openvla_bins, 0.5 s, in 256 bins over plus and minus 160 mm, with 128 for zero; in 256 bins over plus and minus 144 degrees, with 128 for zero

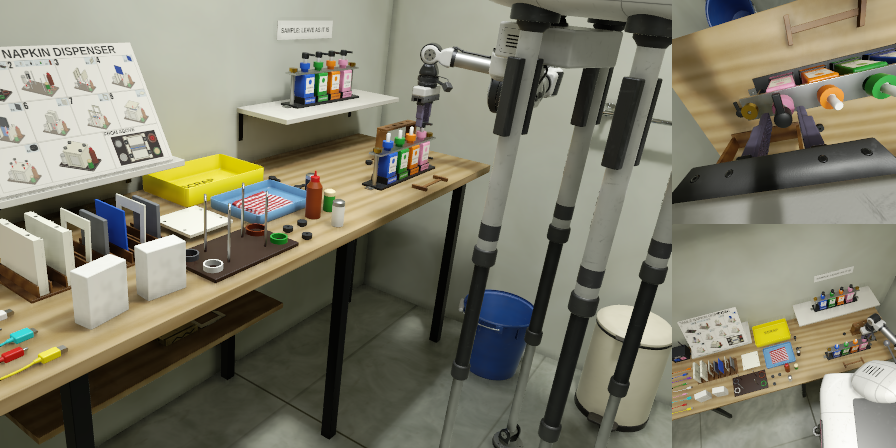R 290 -341 2001, -8 92 38, -59 27 -76, 36. Base. Camera 581, 8 -92 -38

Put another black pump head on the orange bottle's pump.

130 116 125 128 128 128 83 128 128 128
